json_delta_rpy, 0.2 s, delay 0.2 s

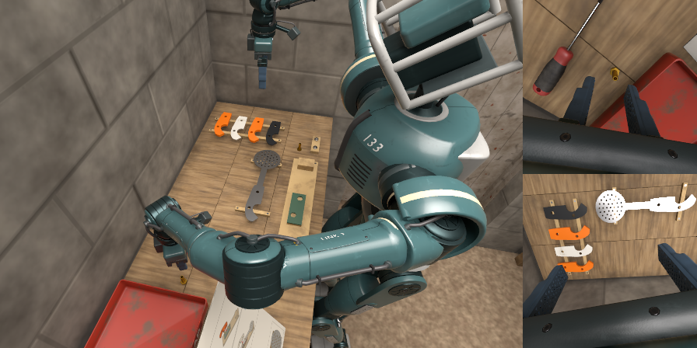R 352 -327 376, 0 0 -100, 0 100 0, 110. L 545 153 113, -1 0 -100, -30 95 0, 37. Base. Camera 326 524 878, 2 -66 -75, -100 -4 1

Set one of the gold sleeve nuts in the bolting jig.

{"left": {"position": {"x": 2.4, "y": 2.6, "z": -8.9}, "rotation": {"roll": 0.1, "pitch": 0.3, "yaw": 0.9}, "grip": 0.29}}
